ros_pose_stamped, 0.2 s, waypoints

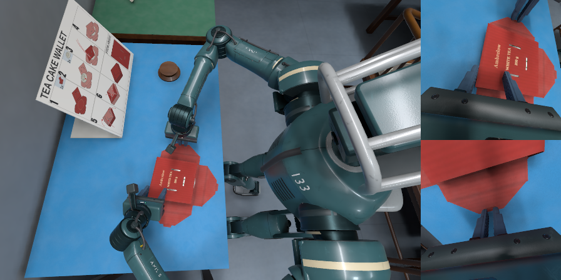R 399 -155 14, 1 0 -100, 99 -15 1, 11. L 480 36 41, -16 -64 -75, -99 14 9, 50. Base. Camera 346 161 798, -6 -39 -92, -100 -1 7
right_pose: {position: {x: 0.3985, y: -0.1552, z: 0.0143}, orientation: {x: 0.757, y: 0.654, z: 0.006, w: 0.003}}
right_gripper: {position: 0.0108}
left_pose: {position: {x: 0.4799, y: 0.0356, z: 0.0407}, orientation: {x: 0.627, y: -0.695, z: 0.198, w: 0.291}}
left_gripper: {position: 0.0502}
base: {forward: 0.0000, left: 0.0000, turn_left: 0.000}

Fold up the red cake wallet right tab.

right_pose: {position: {x: 0.3970, y: -0.1659, z: 0.0257}, orientation: {x: 0.757, y: 0.654, z: -0.004, w: 0.004}}
right_gripper: {position: 0.0107}
left_pose: {position: {x: 0.4787, y: 0.0363, z: 0.0305}, orientation: {x: 0.628, y: -0.698, z: 0.193, w: 0.285}}
left_gripper: {position: 0.0486}
base: {forward: 0.0002, left: 0.0004, turn_left: 0.000}
